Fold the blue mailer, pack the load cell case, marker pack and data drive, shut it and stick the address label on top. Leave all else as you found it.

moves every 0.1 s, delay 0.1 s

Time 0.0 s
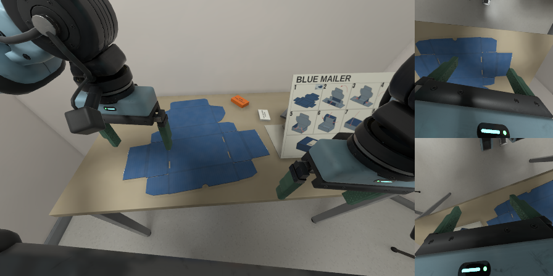C549 R548568266499600500400499509110e621537261 L462563293500600500400500507110e388521279 E504548

hold
E490497
E466488
E433476
E400465
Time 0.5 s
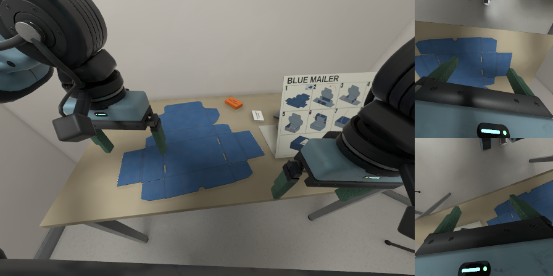C546 R542569271499600500400499497110e616538275 L454565288500600500400500495110e382522265 E497546

E378457
E370455
E378457
E402466
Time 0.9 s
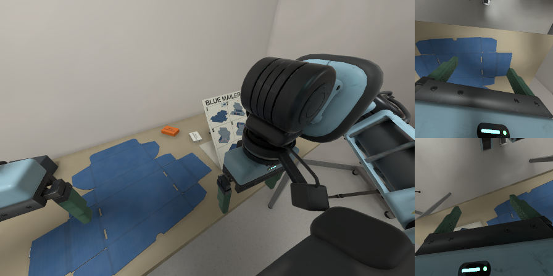C536 R512574286499600500416499446110e573543326 L427570255500600500417500445110e377527198 E467535

E437478
hold
hold
hold
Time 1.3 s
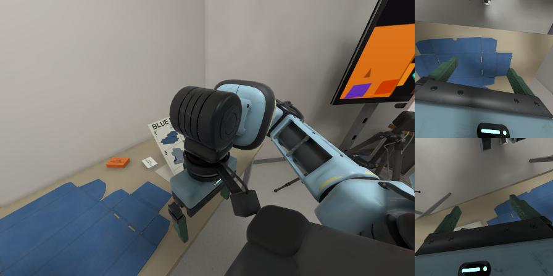C531 R498576287500600500429499429110e550545340 L422572239500600500430500428110e385529173 E454531

hold
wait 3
B495503508
B486510524
B477515540
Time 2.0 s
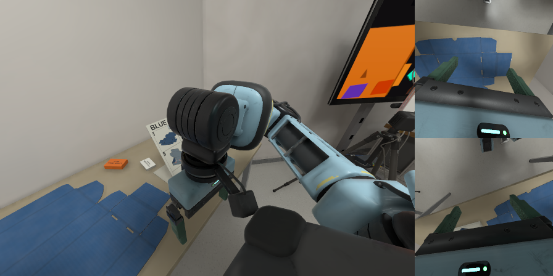C531 R498577287500600500430499429110e549545339 L422572238500600500431500428110e386529172 E454531

B474517546
B477515539
B487509522
hold
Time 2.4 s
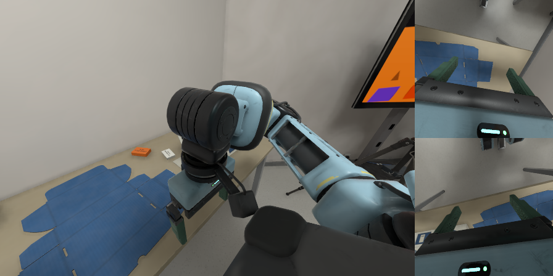C531 R498576287500600500430500429110e549546341 L422572239500600500431500428110e386530173 E454531

hold
hold
hold
hold
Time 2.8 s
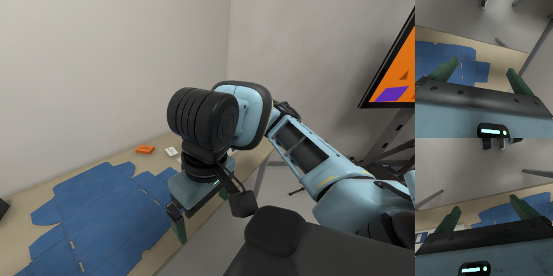C531 R498577287500600500430499429110e549545339 L422572238500600500431500428110e386529172 E454531

hold
hold
E503502
E520513
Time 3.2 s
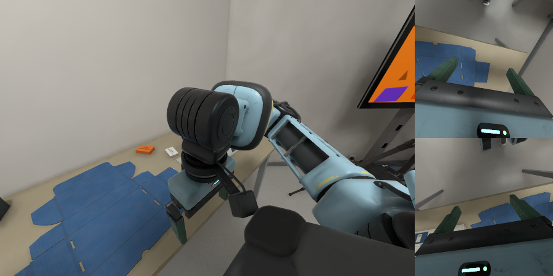C531 R498576287500600500430499429110e549545340 L422572238500600500431500428110e386529172 E454531

E549534
E583557
E610575
E624584
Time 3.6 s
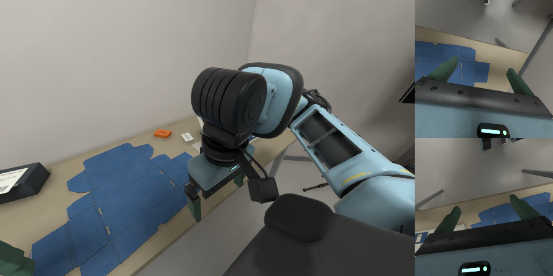C538 R509573286499600500419499442110e568542330 L426568252500600500419500441110e379526193 E464537

E620582
E600568
E566545
hold
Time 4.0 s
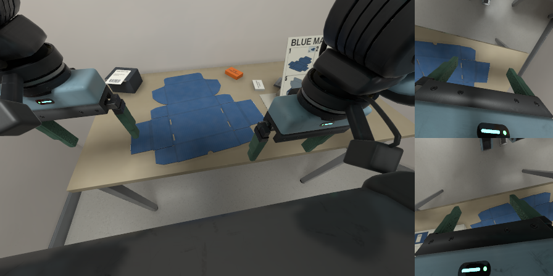C558 R539564277499600500401499489110e612533285 L449559287500600500401500488110e380517259 E493557

hold
hold
hold
hold
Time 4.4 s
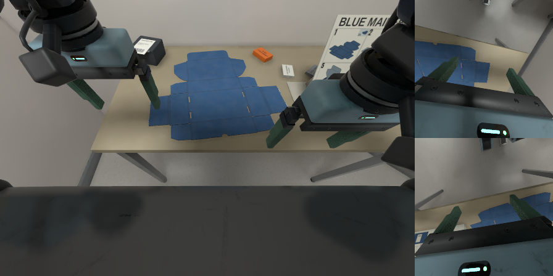C562 R545562273499600500400499501110e618531273 L457558294500600500400500500110e384515274 E500562

hold
R489499515505500506460e503495497 L500505510501492499460
R479497530509499512460e504495497 L499510520501484499460
R476495536511499514460e502501498 L499512524501482499460e501504503
R478493537513499514460 L499512524502482499460
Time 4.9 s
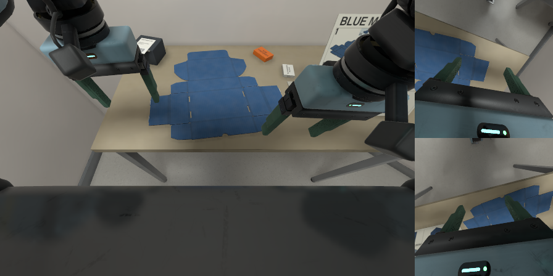C562 R539561281489599509401489500083e619529272 L457560299501600501401501485089e385516274 E500562

R480490538514498513460 L499511523502482498460
R481489539515497512460 L499512523502482498460
R483487540516497510460e499512503 L499511523502481499460
R486486540517497509467 L500512523502481499462
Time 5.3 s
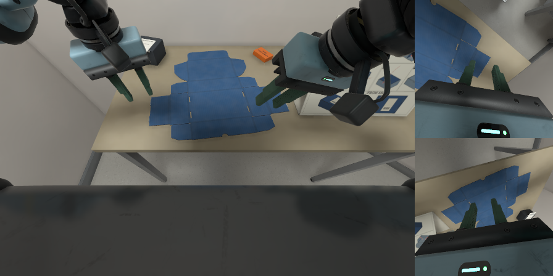C562 R531557298471591528404472492026e619533273 L456566310502600504409504458031e386519276 E500562

R488484539517497509500 L499512523502482498500
R490481538518496508500 L499511523502482498500
R492481537518496506500 L499512523502482499500
R493480536518496505500 L499512523502482499500e506502505
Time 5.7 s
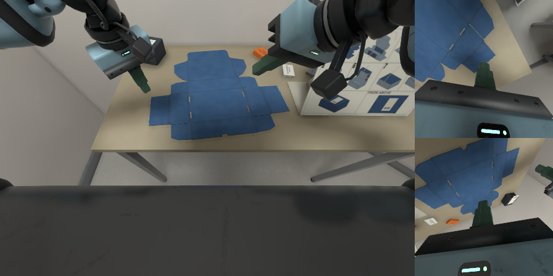C562 R526550314459578548409465479000e618537273 L456570320503600507425507434000e388521278 E500562

R495479534519496504500 L499512523502482498500e507500505
R496478533519496503500 L499511524503482499500e508502506
R498479530519496502500 L499512523502482499500
R499479528518497501500 L500511523502482498500
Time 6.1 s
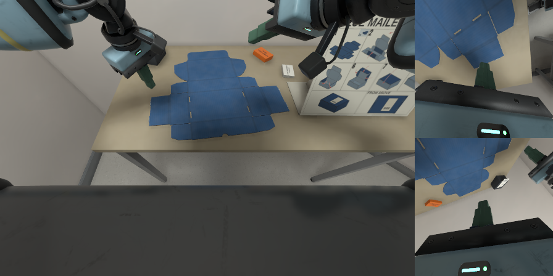C562 R524541329452560564412468464000e618539274 L456576330502599511446510417000e391523281 E500562

R500479526518497500500 L500512523502481498500
R500480524518496499500 L499512523502481499500
R501480522518496498500e501501499 L499512523502482499500
R502480521517497497500e502500499 L499511523502482498500
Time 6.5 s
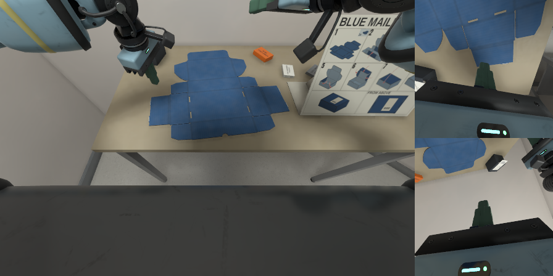C562 R524532340449542575414481452000e618541274 L455581340501599513472513405000e395525284 E500562

R502480519517497496500 L499511523502482498500
R501480517518496496500 L499511524502482499500
R501481516518496495500 L500512523502482499500
R502482515518497495500 L499511522502483499500
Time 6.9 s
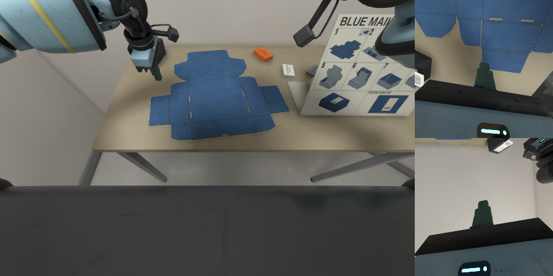C562 R525523348447524581417500445000e618540273 L455586350499599516499516401000e401528287 E500562

R502482513517497494500 L499507513502489499500
R501483512517497493500e501497499 L500502504
R501484510517497493500
R501486509517497492500
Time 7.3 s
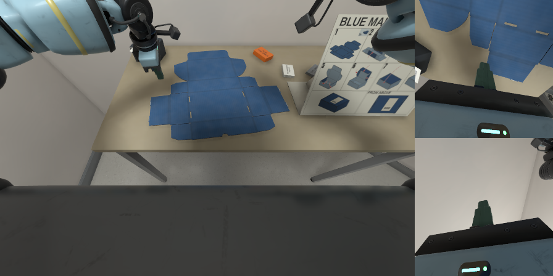C562 R526515355444507583421526444000e618541274 L455589355498598517513518402000e404530289 E500562

R501488509517498491500
R499487507517497491500
R499489506516497491500
R499490505516497490500
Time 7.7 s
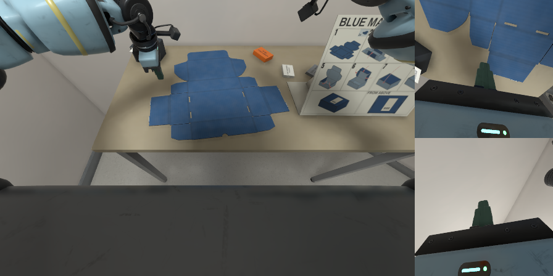C563 R526510358441495581428548450000e618541274 L455589355498598517512518402000e404530289 E500562

R499492504516497490500
R498493504516498490500
R498495503515498490500
R497496502514497489500
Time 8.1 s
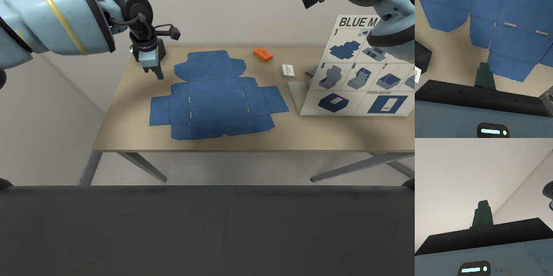C562 R525507360437486576439569462000e618540274 L455589355498598518512518402000e404530289 E500562

R498497502514498489500
R497499501513498489500
R497501501513498489500
R497501501513497489500
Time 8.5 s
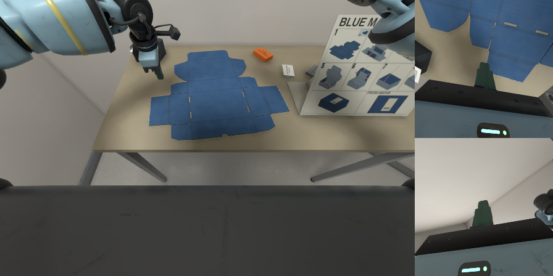C562 R524506360432483571453585476000e618537273 L455589355498598518512518402000e404530289 E500562

R497503501512497489500
R496504500512498489500
R496505500513498488500
R496505501512498489500
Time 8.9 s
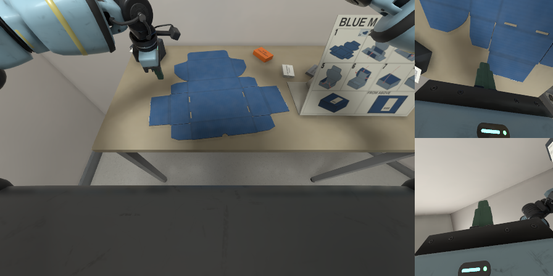C562 R522507360425482564472596494000e618533273 L455589355498598518512518402000e404530289 E500562

R498503500507498493500
hold
hold
hold
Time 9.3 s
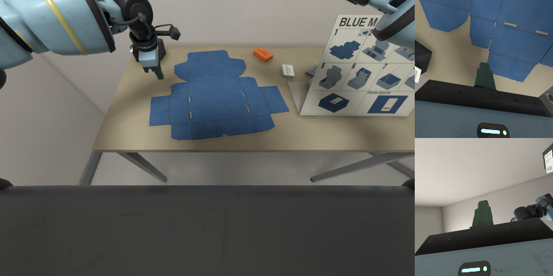C562 R521508360423483562478598500000e618531273 L455589355498598518512518402000e404530289 E500562

R498504501505499494500
R496509501511498489500
R496511500513497487500
R496513501513497486500
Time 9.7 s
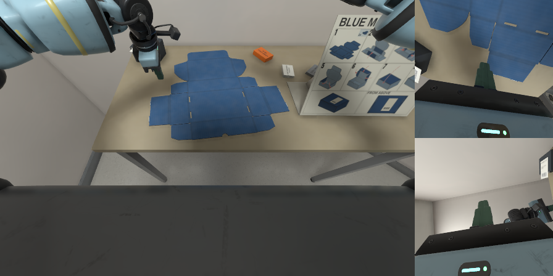C562 R520511361420485558489599510000e617530274 L455589355498598518512518402000e404530289 E500562

R497513500513496486500
R497515501512496485500
R497515501512497485500
R498516501511497486500
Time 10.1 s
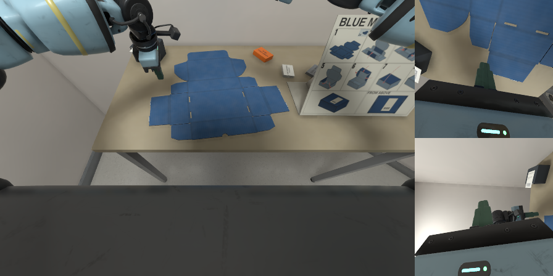C562 R519517361415493552510595529000e616527274 L455589355498598518512518402000e404530289 E500562

R499518501511496486500
R499519501511496485500
R499520502511496485500
R500520502510495485500
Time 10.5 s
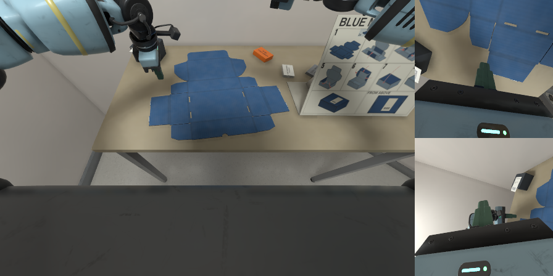C563 R518525361412504547528585545000e614525275 L455589355498598518512518402000e404530289 E500562

R501521502509495485500
R502521502510495485500
R503522502510495485500
R504522502509495485500
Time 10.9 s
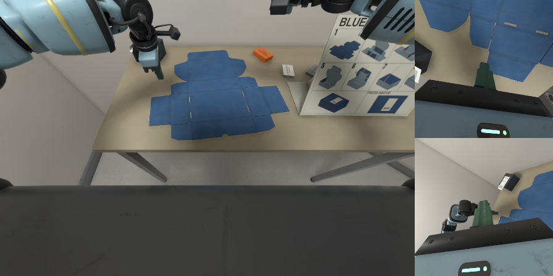C562 R519534363411518542542569560000e612523276 L455589355498598518512518402000e404530289 E500562

R504522502508495485500
R505523502508495485500
R506523503508494485500
R507522503508494485500
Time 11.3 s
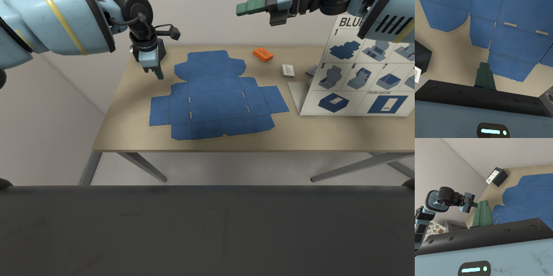C562 R521544363414533538550550571000e610521278 L455589355498598518512518402000e404530289 E500562

R508523503507494485500
R509523503507494485500
R510523503507493484500
R511524503507493484500
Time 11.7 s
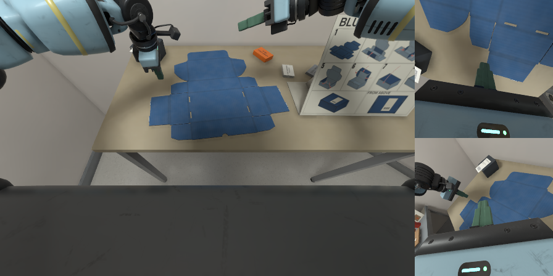C562 R524554365420548535552529580000e607520279 L455589355498598518512518402000e404530289 E500562

R513524503506493484500
R513523503506492484500
R514522503505492483500
R515522503505492483500
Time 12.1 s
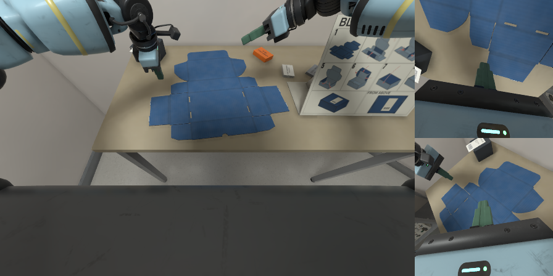C562 R530564366430564531547509588000e604520281 L455589355498598518512518402000e404530289 E500562

R516521503505492484500e490494504
R517520503504492484500
R517518503503492484500
R518517503503492484500
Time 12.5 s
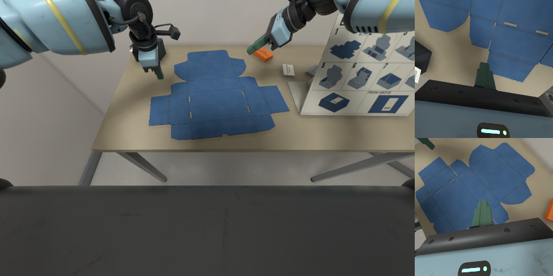C562 R537573367444578528536493593000e600517283 L455588355498598517512518402000e404530289 E500562

R519518502502492484500
R520517502502491483500
R521515502502491483500
R521513502501491483500e492504505
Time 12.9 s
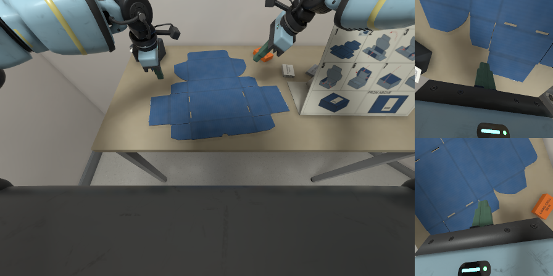C562 R547581368464590524518481597000e595517285 L455588355498598518512518402000e404530289 E500562

R521512502500491483500e490503505
R521512502500491484500e490502505
R521509502499491484500e489502505
R520508501499491484500e492506505
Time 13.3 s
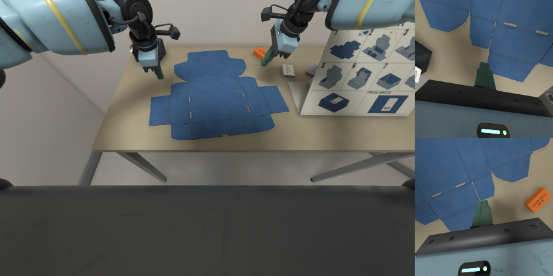C562 R555586369481596520502479598000e592518287 L455588355498598518512518402000e404530289 E500562

R517505501499493486500
R514503501499495490500
R507501500499497494500
R502501500
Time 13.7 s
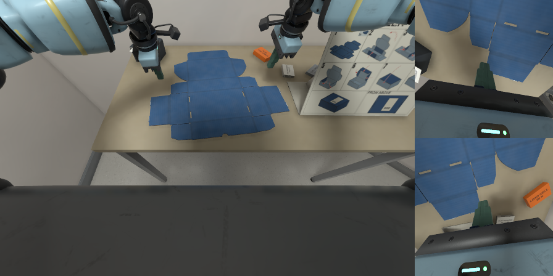C562 R562588369497598518488482598000e589520288 L455588355498598518512518402000e404530289 E500562

hold
hold
R501515502 L499514504
R502530505 L498529508
